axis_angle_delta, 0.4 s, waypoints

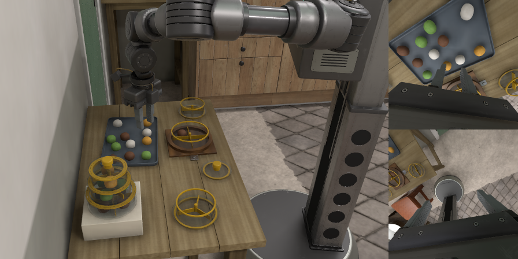R 352 -160 333, 0 0 -100, 0 -100 0, 110. L 566 232 66, -1 0 -100, -50 -87 0, 34. Base. Camera 348 1200 687, 6 -83 -55, -100 -9 2

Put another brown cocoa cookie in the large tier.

right position: 0.0 0.0 0.0; rotation: 0.80 -0.60 0.00 0.1
left position: 5.8 1.0 -1.4; rotation: -0.36 -0.84 0.41 0.9
base: 0.0 0.0 0.0
